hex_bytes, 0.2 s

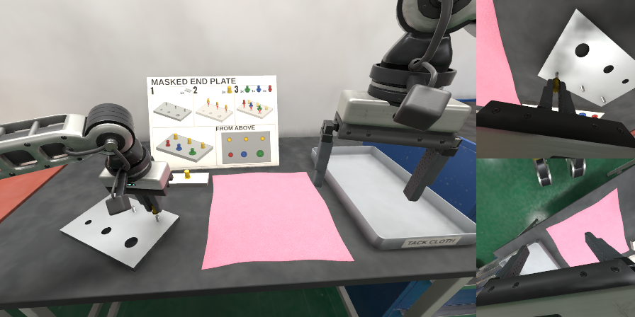R 177 183 229, 0 100 0, -97 0 24, 110. L -185 329 333, 2 97 23, -100 0 9, 11. Base. Camera 1213, 0 53 85, 100 0 0

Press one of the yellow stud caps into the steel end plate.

80080080080080080000081080683E800800800E78800800800
